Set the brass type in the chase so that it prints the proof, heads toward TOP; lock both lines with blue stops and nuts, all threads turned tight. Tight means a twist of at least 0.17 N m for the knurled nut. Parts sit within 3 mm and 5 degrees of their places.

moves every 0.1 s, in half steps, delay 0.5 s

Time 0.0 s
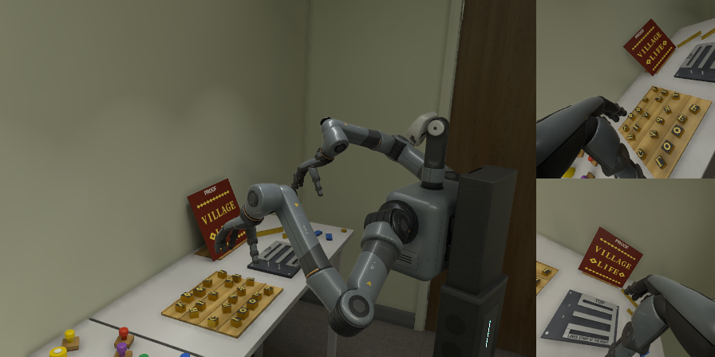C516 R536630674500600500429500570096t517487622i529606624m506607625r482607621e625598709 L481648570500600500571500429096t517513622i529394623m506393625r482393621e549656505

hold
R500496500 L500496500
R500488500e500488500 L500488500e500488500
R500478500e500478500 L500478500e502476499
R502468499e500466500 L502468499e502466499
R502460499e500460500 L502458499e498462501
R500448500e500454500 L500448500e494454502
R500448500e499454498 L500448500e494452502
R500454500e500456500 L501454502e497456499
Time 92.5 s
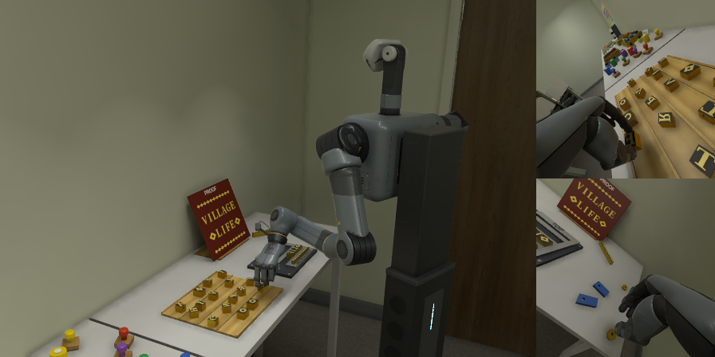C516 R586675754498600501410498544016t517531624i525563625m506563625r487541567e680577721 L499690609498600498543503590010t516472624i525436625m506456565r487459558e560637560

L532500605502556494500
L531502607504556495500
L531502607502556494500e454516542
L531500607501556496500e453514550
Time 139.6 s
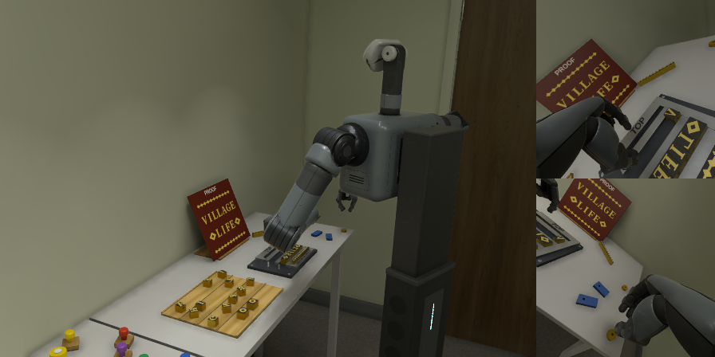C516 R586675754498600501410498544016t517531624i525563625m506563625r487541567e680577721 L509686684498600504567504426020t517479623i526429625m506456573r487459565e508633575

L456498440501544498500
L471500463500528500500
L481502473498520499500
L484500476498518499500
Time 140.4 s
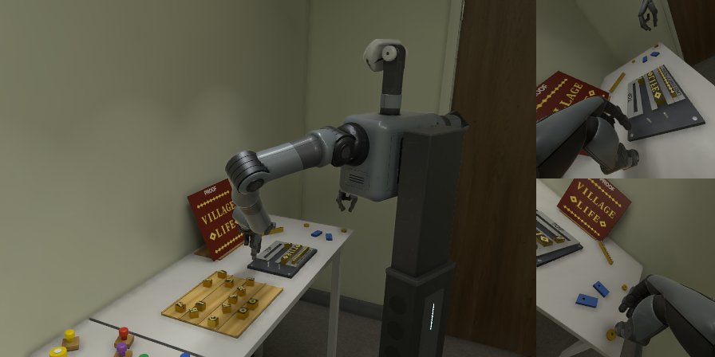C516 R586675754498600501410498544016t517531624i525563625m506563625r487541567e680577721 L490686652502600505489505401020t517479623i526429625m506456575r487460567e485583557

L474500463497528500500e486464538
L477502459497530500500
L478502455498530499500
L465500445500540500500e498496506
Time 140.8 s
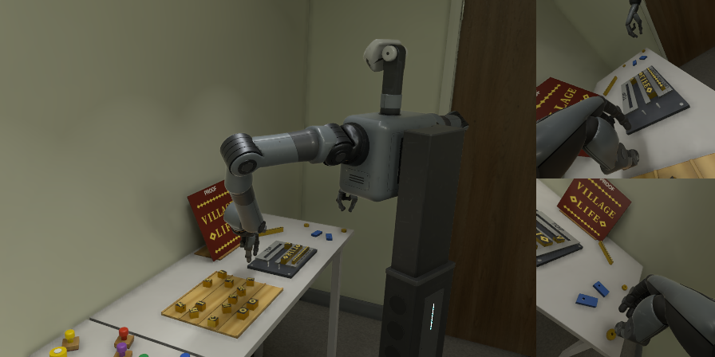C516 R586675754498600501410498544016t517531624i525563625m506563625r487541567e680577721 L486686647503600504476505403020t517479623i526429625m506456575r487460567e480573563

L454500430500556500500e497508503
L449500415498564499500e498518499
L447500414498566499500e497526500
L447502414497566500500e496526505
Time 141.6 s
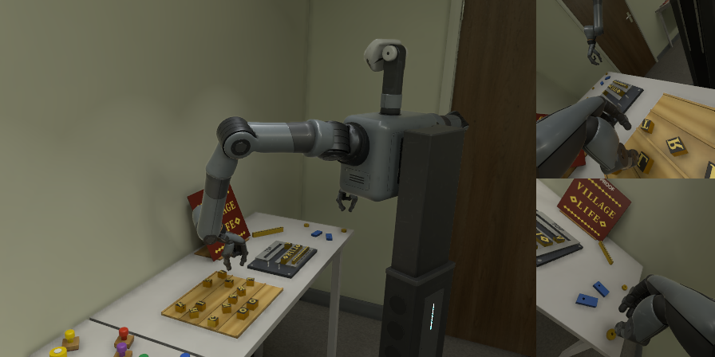C516 R586675754498600501410498544016t517531624i525563625m506563625r487541567e680577721 L472685625504600503427505432020t517479623i526429625m506456575r487460567e477565571

L454508427500558500500
L466516448499544502500
L482522472499528502500
L493518489
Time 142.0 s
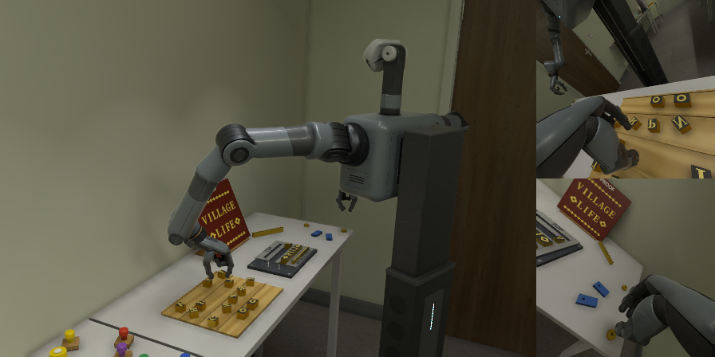C516 R586674754498600501410498544016t517531624i525563625m506563625r487541567e680577721 L461684606505600499403505475020t517479623i526429625m506456575r487460567e476570573

L498508499500504500500
hold
hold
hold
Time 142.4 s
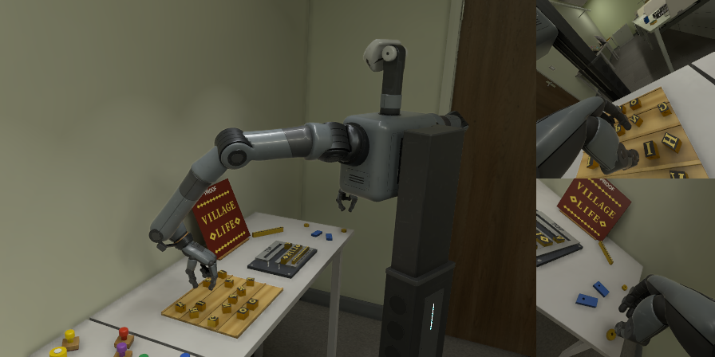C516 R586675754498600501410498544016t517531624i525563625m506563625r487541567e680577721 L451686590505600497401505514020t517479623i526429625m506456575r487460567e475573577

hold
hold
hold
hold
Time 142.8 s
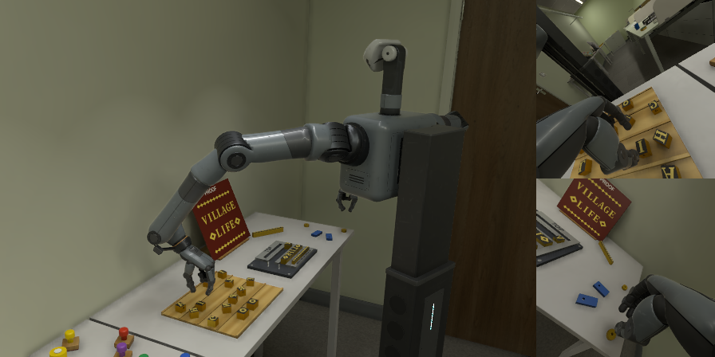C516 R586675754498600501410498544016t517531624i525563625m506563625r487541567e680577721 L450688589504600496402505520020t517479623i526429625m506456575r487460567e475576578

L500516500
L500532500
L500540500500502500500
L498538499
L500530500
L501520498
L500510500
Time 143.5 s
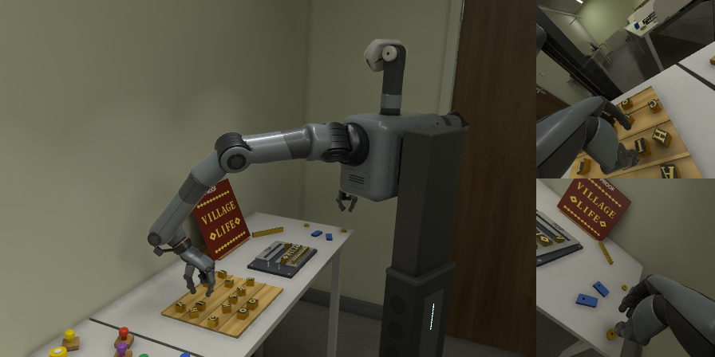C516 R586675754498600501410498544016t517531624i525563625m506563625r487541567e680577721 L450690589505600496402505520020t517479623i526429625m506456575r487460567e475577578

hold
hold
Lt500498500i500502500
Lt500495500i500504500
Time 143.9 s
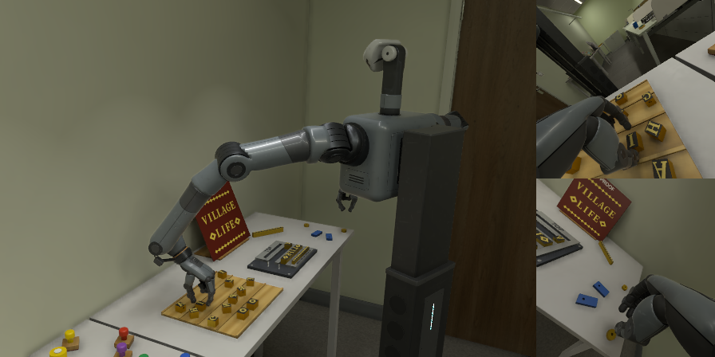C516 R586675754498600501410498544016t517531624i525563625m506563625r487541567e680577721 L450697589505600496402505521020t517479623i526429625m506456575r487460567e475583581

hold
Lt500496500i500504500
Lt500496500i500504500
Li500504500
Lt500501500i500502500
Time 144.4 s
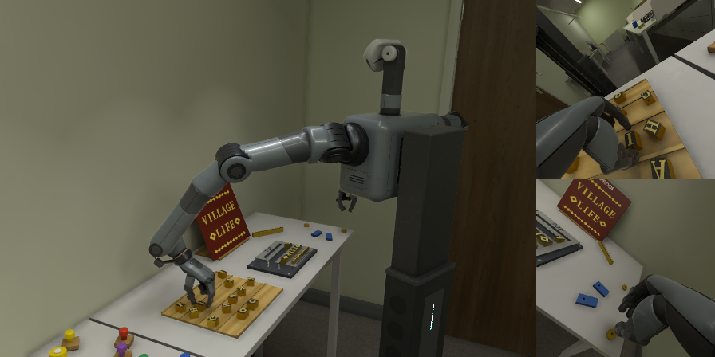C516 R586675754498600501410498544016t517531624i525563625m506563625r487541567e680577721 L450698589504600496402505521019t517478623i526430625m506456575r487460567e475585582

Lt500498499i500503499m500500499
Lt501493498i500506498m500500497r500500498
Lt501489497i499509497r500500497
Lt501490498m500500497
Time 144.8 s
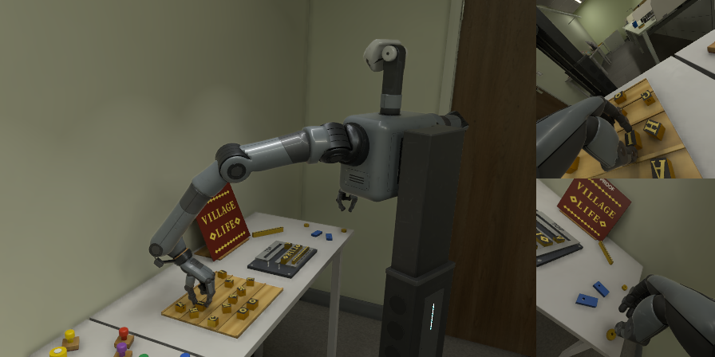C516 R586675754498600501410498544016t517531624i525563625m506563625r487541567e680577721 L450698589504600496402505521012t517474624i525434625m506456575r487460567e475585582

Lm500500497r500500497
Lm500500497r500500497
Lm500500497
Li499509498m500500497r500500497
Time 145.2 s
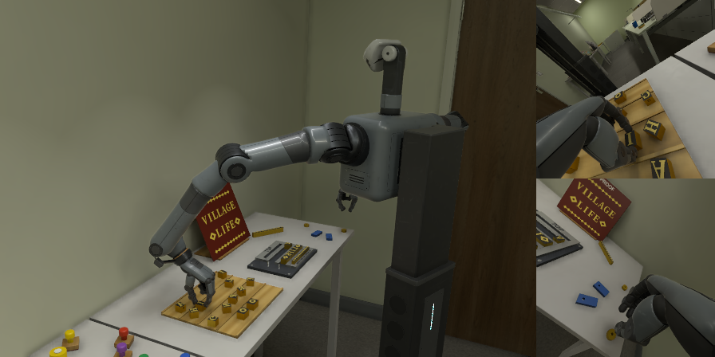C516 R586675754498600501410498544016t517531624i525563625m506563625r487541567e680577721 L450698589504600496402505521011t517473623i525436624m506456573r487460566e475585582

L500498500
L500486500t502491498m500500497r500500497
L502468501500498500500
L508448509502484501500m500500497r500499498
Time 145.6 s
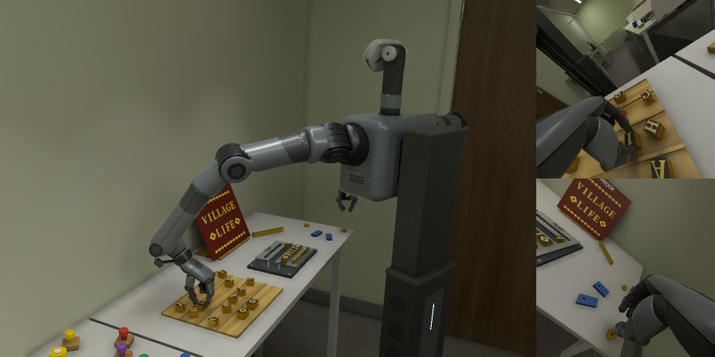C516 R586675754498600501410498544016t517531624i525563625m506563625r487541567e680577721 L450698589504600496402505521010t516473623i525436624m506456570r487460562e475585582

L515436523502468501500
L530448546500450500500
L543470570501438498500m500499499r500499499e508464472
L550488581502434501500e509474476
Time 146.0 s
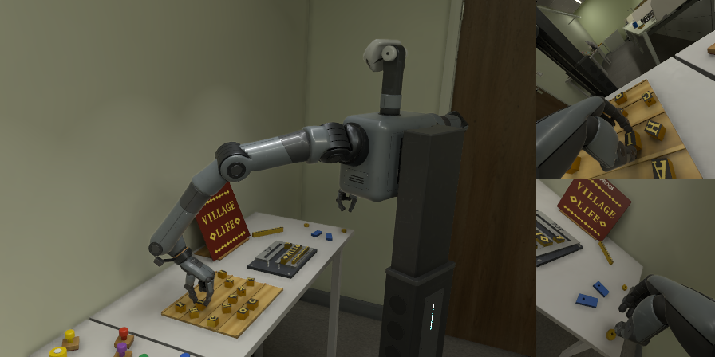C516 R586675754498600501410498544016t517531624i525563625m506563625r487541567e680577721 L450696589504600496402505521010t516473623i525436625m506456566r487460559e475584581

L551498585502434501500e511478475
L554500585502432501500e511484475
L553498583502432501500e510484479
L554500582502434501500
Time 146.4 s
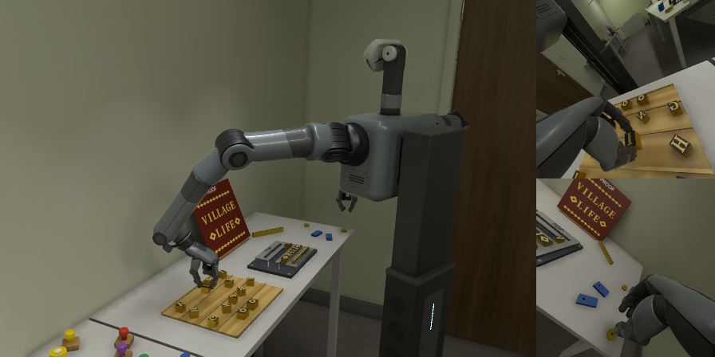C516 R586675754498600501410498544016t517531624i525563625m506563625r487541567e680577721 L455686596504600498400504493010t516473623i525436625m506456564r487459558e476573575

L553500583500434503500
L551500585500432503500
L551502582500434500500
L546502570500444500500
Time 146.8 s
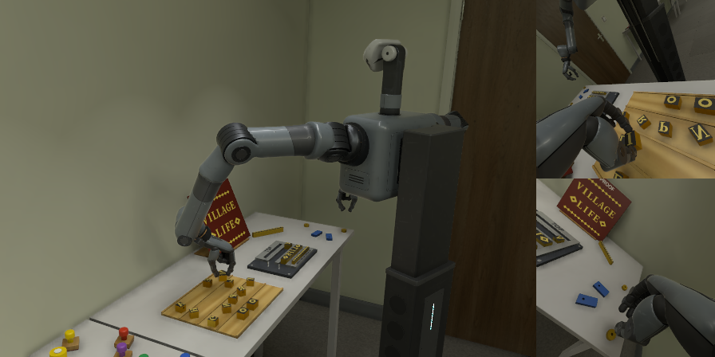C516 R586674754498600501410498544016t517531624i525563625m506563625r487541567e680577721 L466685615502600499416502446011t516473623i525436625m506455563r487458557e478568570

L539500556499452502500
L536502551499456502500
L541502557499454502500
L544500569499446502500
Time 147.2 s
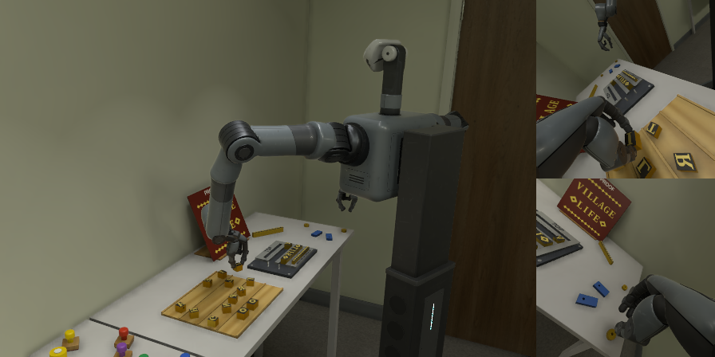C516 R586675754498600501410498544016t517531624i525563625m506563625r487541567e680577721 L477685633501600499451500413011t516473623i525436625m506455563r487458557e479566566

L545500577499438502500
L547500584499434502500t503491498i499509497r500499500e513610522
L550500586499432502500e514616546
L551500585499432502500
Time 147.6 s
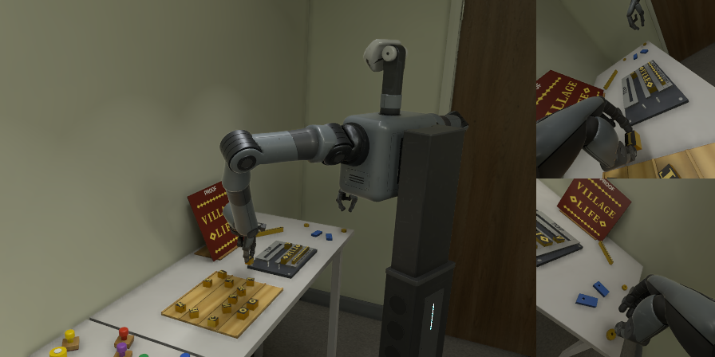C516 R586675754498600501410498544016t517531624i525563625m506563625r487541567e680577721 L485686646501600498485499401011t516473623i525436625m506455563r487458557e481572563

L554502585497432500500
L554502585498432499500
L553502586498432499500e555606614
L554502585497434500500e565588625
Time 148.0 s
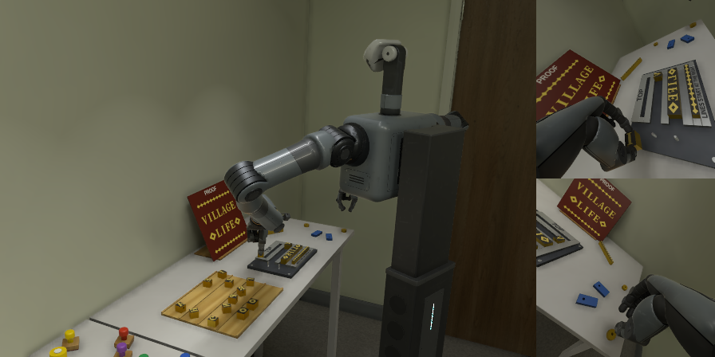C516 R586675754498600501410498544016t517531624i525563625m506563625r487541567e680577721 L496686663502600497530497405011t517473623i525436625m506455563r486458557e484593562

L554506582496436499500e573570624
L551512576497438497500e578554618
L539518556498452499500
L524524531500472500500
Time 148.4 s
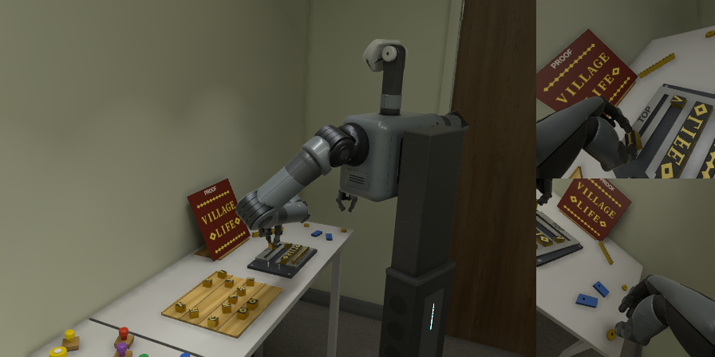C516 R586675754498600501410498544016t517531624i525563625m506563625r487541567e680577721 L506686681504600497573495432011t517473623i525436625m506455563r486457557e491618578

L508520512500486500500
hold
hold
L500500500
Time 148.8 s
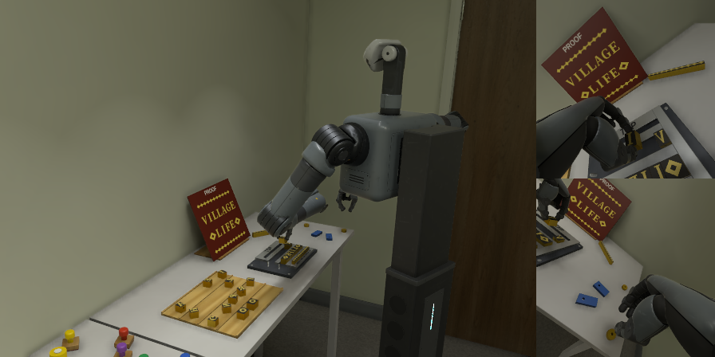C516 R586675754498600501410498544016t517531624i525563625m506563625r487541567e680577721 L517688699507600497596493472011t517473623i525436625m506455563r486457557e506634604

hold
L501502498500502500500
L501506496503504500500
L500510497503504500500
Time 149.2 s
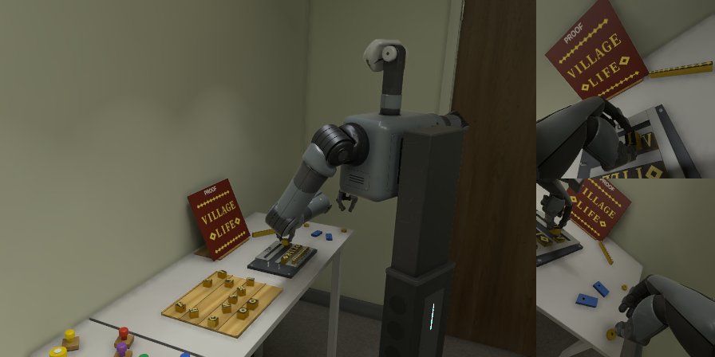C516 R586675754498600501410498544016t517531624i525563625m506563625r487541567e680577721 L519691701507600498598493481011t517473623i525436625m506455563r486457557e512636612

L500510497
L500510500
L502512501
L502512501
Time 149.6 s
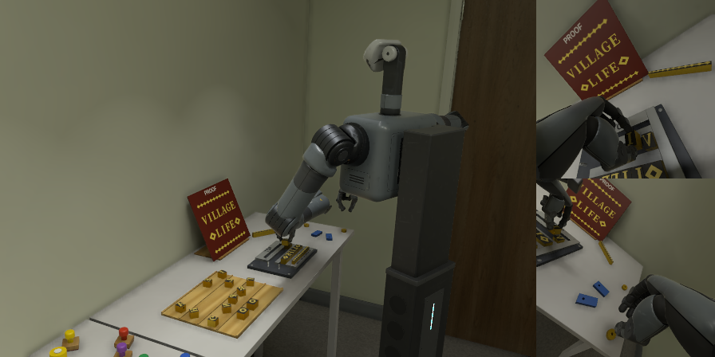C516 R586675754498600501410498544016t517531624i525563625m506563625r487541567e680577721 L519692701507600498598493480011t517473623i525436625m506455563r486457557e512636611

L499508502
L499506502
L500506503502500504500
L503508503504500508500
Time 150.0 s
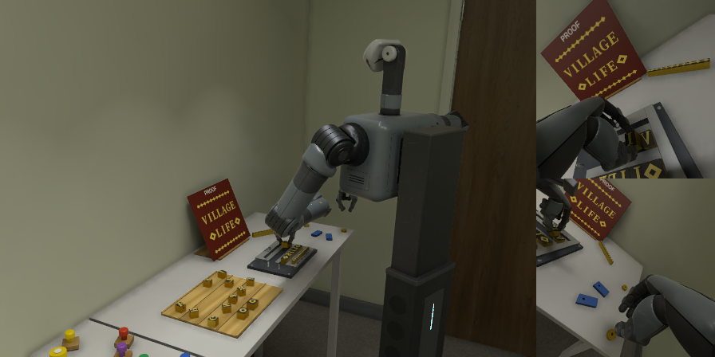C516 R586675754498600501410498544016t517531624i525563625m506563625r487541567e680577721 L519694701507600499597493479011t517473623i525436625m506455563r486457557e512637610

L504510501505500512500
L506510500507500514500
L503508500505500509500
hold
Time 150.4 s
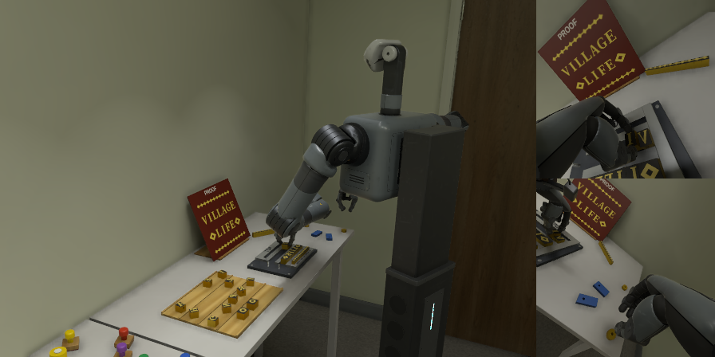C516 R586675754498600501410498544016t517531624i525563625m506563625r487541567e680577721 L519696701507600499597493479011t517473623i525436624m506455563r486457557e512637611

hold
L500500500
hold
hold
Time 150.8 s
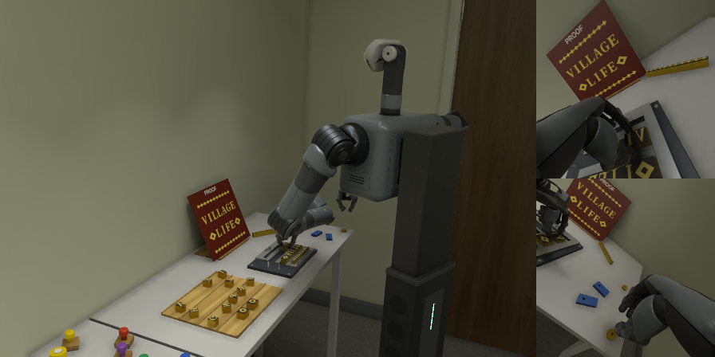C516 R586675754498600501410498544016t517531624i525563625m506563625r487541567e680577721 L520698701498600503598502478011t517473623i525436624m506455563r486457557e514637611

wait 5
Lt502492499i499507498
Lt501497499i500503499
Lt500501500i500499500
Lt500501500i500499500
Lt500502500i500498500
hold
hold
Lt500501500
Lt501502500
hold
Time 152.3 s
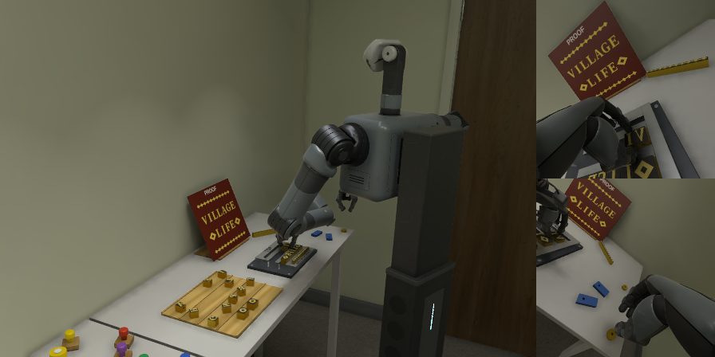C516 R586675754498600501410498544016t517531624i525563625m506563625r487541567e680577721 L520698701498600503598503478014t516475623i525434625m506455563r486457557e514637611

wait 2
L498484499
L497468495
L485452477500498500500t499500500i500499500m500501503r500501503
L469446456t500502500i501495500m500500506r500502506
L452460433500496500500m500500506r500502507e462486434
L443484416500496500500m500500506r500501506e462482418
L438496409499494502500m500500505r500500504e466478409
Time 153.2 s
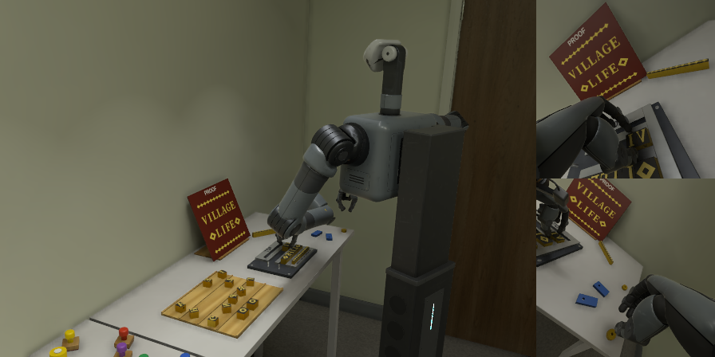C516 R586675754498600501410498544016t517531624i525563625m506563625r487541567e680577721 L519696701498600503598503478016t517477623i525434625m506455563r486457557e514637610

L438498412m500501505r500500503e471472410
L440496413499496502500e474464410
L440496410500494500500e478458411
L438496412500494500500e481452414
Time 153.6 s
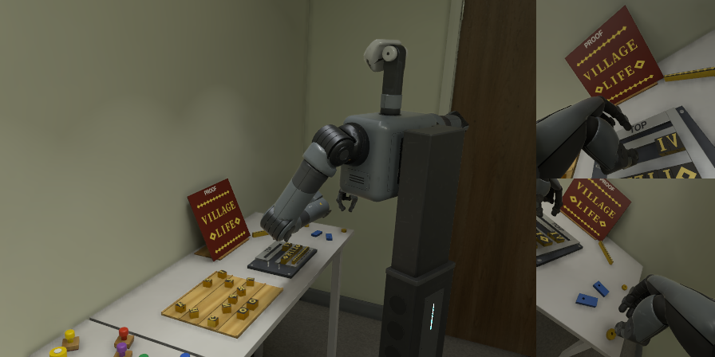C516 R586675754498600501410498544016t517531624i525563625m506563625r487541567e680577721 L512687690498600503598503481020t517478623i526429625m506455569r487459563e508636601

L438496412497496500500e483444418
L438498412497496500500e485436422
L438498412499494502500e488430424
L438496412e490424431
